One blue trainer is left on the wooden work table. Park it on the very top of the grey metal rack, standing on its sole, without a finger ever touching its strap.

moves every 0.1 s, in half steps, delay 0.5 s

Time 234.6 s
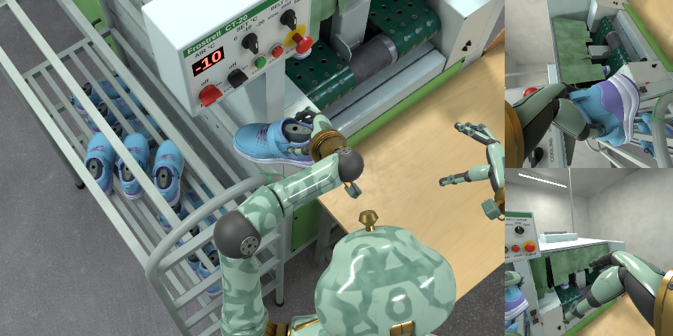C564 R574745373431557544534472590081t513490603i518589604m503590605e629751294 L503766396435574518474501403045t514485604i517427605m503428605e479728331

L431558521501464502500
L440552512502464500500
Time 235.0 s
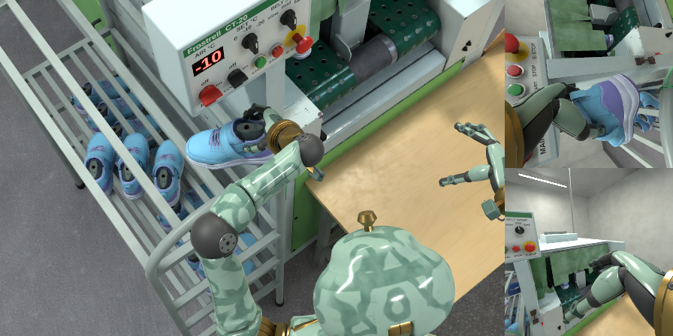C564 R574744373431557544534472590081t513490603i518589604m503590605e629751294 L481771399432573501499500400045t514485604i517427605m503428605e473732334

L453530491502464499500
L450530492503466497500
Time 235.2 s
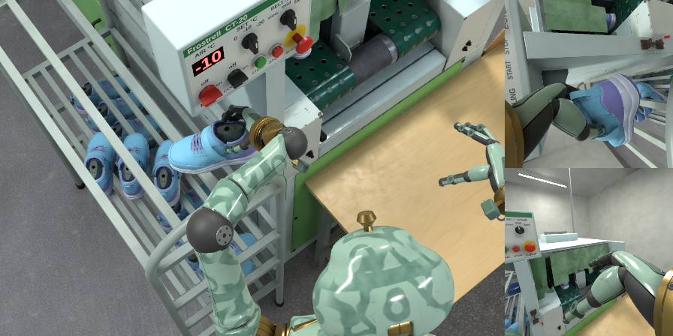C564 R574744373431558544534472590081t513490603i518589604m503590605e629751294 L473777401432573492512500401045t514485604i517427605m503428605e473735337

L453532497503470497500
L459532501503474495500
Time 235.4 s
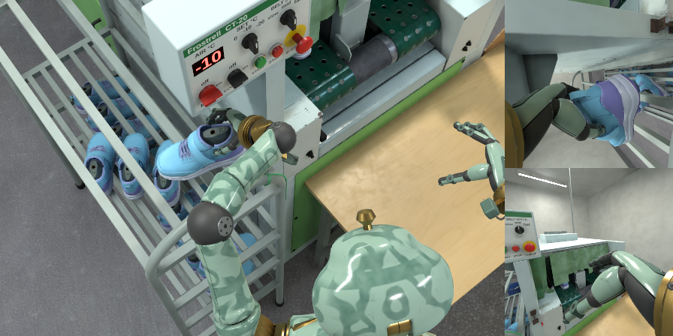C564 R573745373431558544534472590081t513490603i518589604m503590605e629751294 L467783403434573482526500403045t514485604i517427605m503428605e473738340

L469528501503480495500
L478522499503486497500
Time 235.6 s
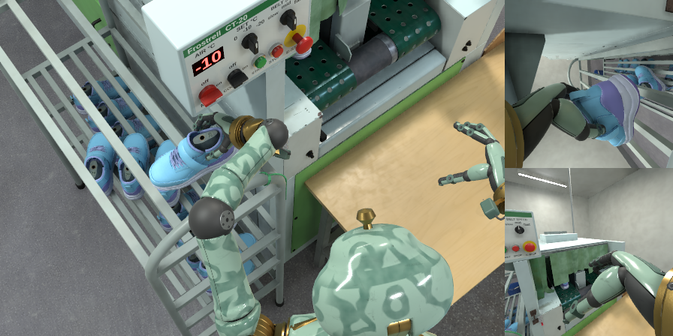C564 R574744373431558544534472590081t513490603i518589604m503590605e629751294 L461787402438574474540500408045t514485604i517427605m503428605e472740343

L490512498
hold
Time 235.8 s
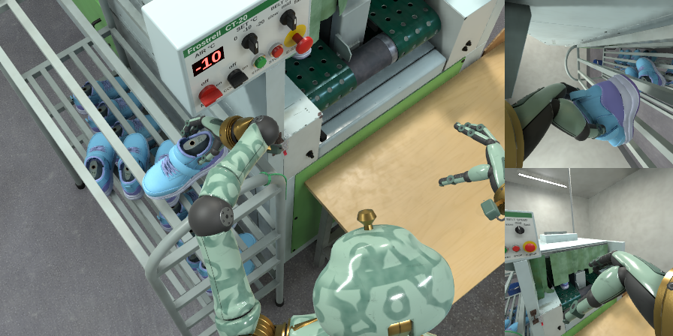C564 R574744373431558544534472590081t513490603i518589604m503590605e629751294 L456791401443575467551500414045t514485604i517427605m503428605e471743345

hold
hold
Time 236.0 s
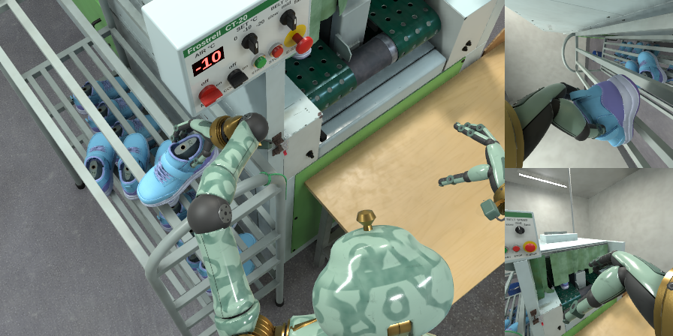C564 R573744373431558544534472590081t513490603i518589604m503590605e629751294 L452795402449577462559500419045t514485604i517427605m503428605e471746347

hold
hold
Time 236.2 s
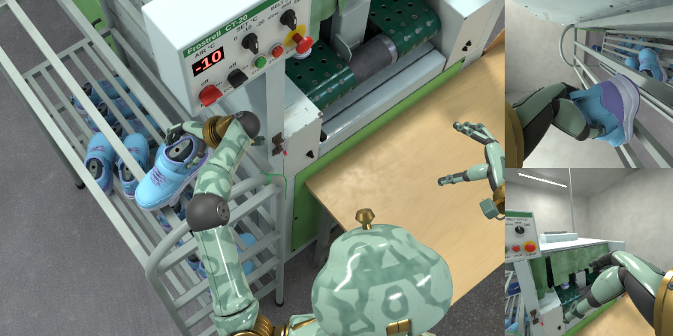C564 R573745373431558544534472590081t513490603i518589604m503590605e629751294 L450797402451578461562500422045t514485604i517427605m503428605e470747347

L501496494
L502496490
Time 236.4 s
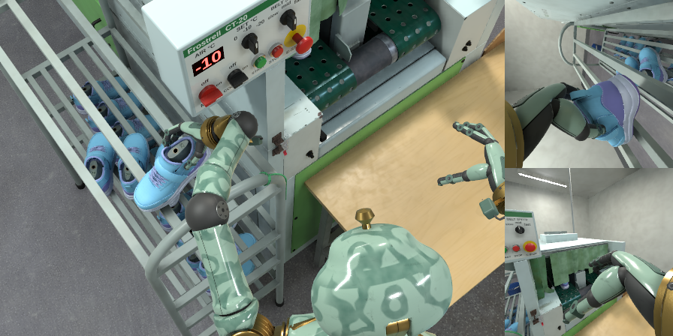C564 R573744373431558544534472590081t513490603i518589604m503590605e629751294 L450797402451578461562500422045t514485604i517427605m503428605e470747347

Lt500466488m501514496
hold
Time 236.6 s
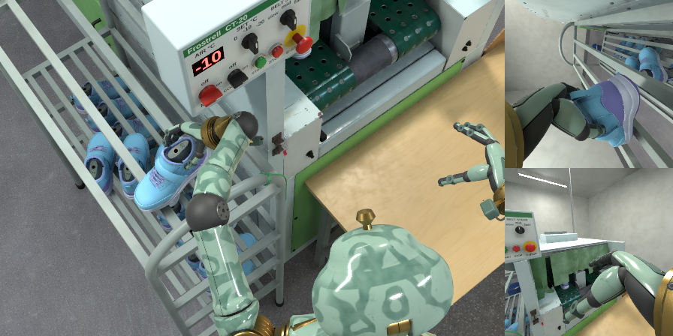C564 R573744373431558544534472590081t513490603i518589604m503590605e629751294 L450797402451578461562500422045t514485604i517427605m503428605e470747347

hold
hold
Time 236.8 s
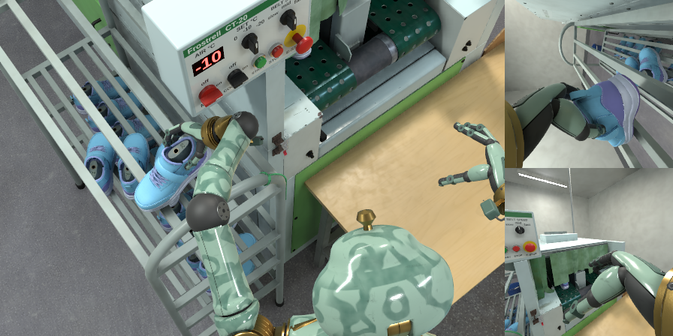C564 R573744373431558544534472590081t513490603i518589604m503590605e629751294 L450797402451578461562500422045t514485604i517427605m503428605e470747347

L504510499
L508524502
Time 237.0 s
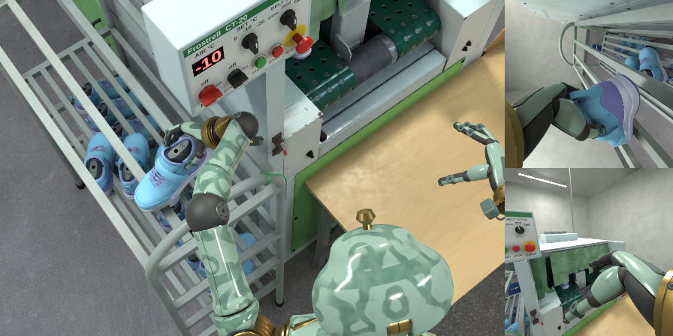C564 R573745373431558544534472590081t513490603i518589604m503590605e629751294 L450797402451578461562500422045t514485604i517427605m503428605e470747347

L512534503
L515538506
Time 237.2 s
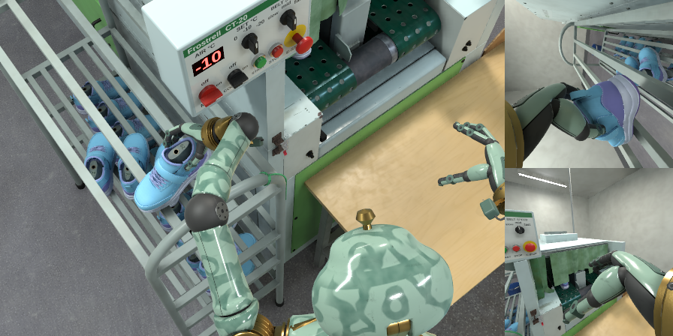C564 R573744373431558544534472590081t513490603i518589604m503590605e629751294 L450797401451578461562500422045t513485604i517427605m503428605e470747347

L514534503
L512526503
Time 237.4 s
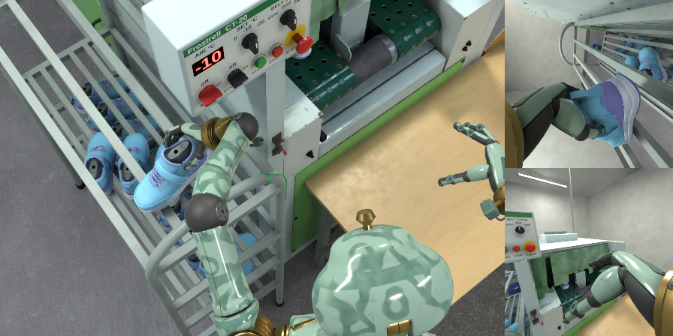C564 R573744373431558544534472590081t513490603i518589604m503590605e629751294 L450797401451578461562500422045t513485604i517427605m503428605e470747347

L506518499
L503514497t502467489
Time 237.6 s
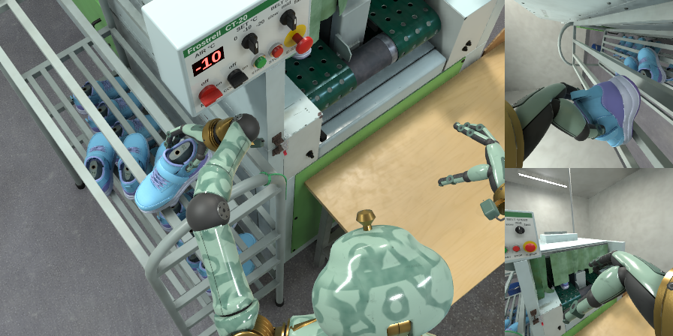C564 R573744373431558544534472590081t513490603i518589604m503590605e629751294 L451801402451578461562500422045t513485604i517427605m503428605e471749349

hold
hold
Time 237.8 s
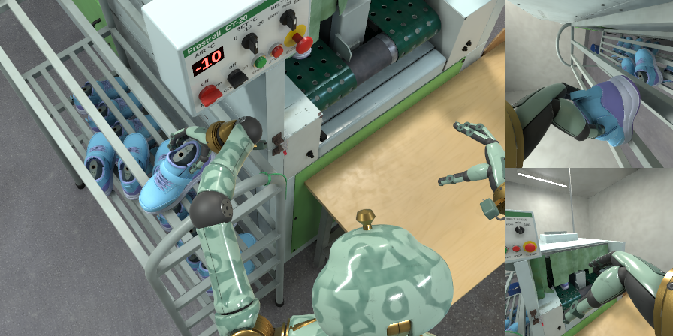C564 R573744373431558544534472590081t513490603i518589604m503590605e629751294 L452805404451578461562500422045t513485604i517427605m503428605e473752351

hold
hold
